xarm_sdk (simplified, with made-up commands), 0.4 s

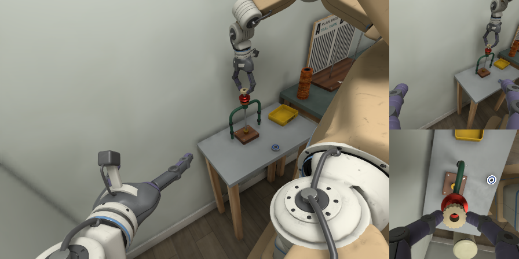R 459 -220 280, 0 0 -100, -98 18 0, 27, tips 0 -22 146, 0 22 146. L 309 330 479, 60 -69 -40, -75 -66 1, 126, tips 0 75 146, 0 -74 147. Base. Camera 29 421 779, 59 -46 -66, -73 -66 -19
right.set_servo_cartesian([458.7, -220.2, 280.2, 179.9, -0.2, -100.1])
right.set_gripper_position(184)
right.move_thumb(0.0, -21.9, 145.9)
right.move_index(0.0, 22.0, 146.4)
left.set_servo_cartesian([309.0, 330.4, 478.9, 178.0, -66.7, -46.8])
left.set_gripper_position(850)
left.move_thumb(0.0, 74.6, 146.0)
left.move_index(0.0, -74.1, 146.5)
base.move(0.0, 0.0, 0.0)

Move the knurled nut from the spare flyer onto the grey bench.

right.set_servo_cartesian([417.4, -195.6, 285.2, 179.8, -0.2, -110.1])
right.set_gripper_position(84)
right.move_thumb(0.0, -6.6, 140.7)
right.move_index(0.0, 0.6, 137.6)
left.set_servo_cartesian([308.8, 330.6, 478.9, 178.2, -66.7, -46.9])
